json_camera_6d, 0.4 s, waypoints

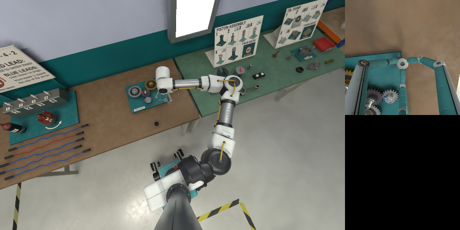R -52 -116 1010, 1 36 93, -28 90 -34, 26, tips 0 -19 199, 17 10 199, -17 10 198. Base. Camera 958, 0 -36 -93
{"arm": {"position": [-0.052, -0.116, 1.010], "rotation": [0.960, 0.259, -0.105, -0.280, 0.897, -0.341], "gripper": 0.026, "thumb": [0.000, -0.019, 0.199], "index": [0.017, 0.010, 0.199], "middle": [-0.017, 0.010, 0.198]}, "base": [0.000, 0.000, 0.000]}

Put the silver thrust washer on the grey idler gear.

{"arm": {"position": [-0.155, -0.171, 0.992], "rotation": [0.960, 0.258, -0.106, -0.279, 0.898, -0.341], "gripper": 0.012, "thumb": [0.000, -0.016, 0.198], "index": [0.013, 0.007, 0.198], "middle": [-0.013, 0.007, 0.197]}, "base": [0.000, 0.000, 0.000]}
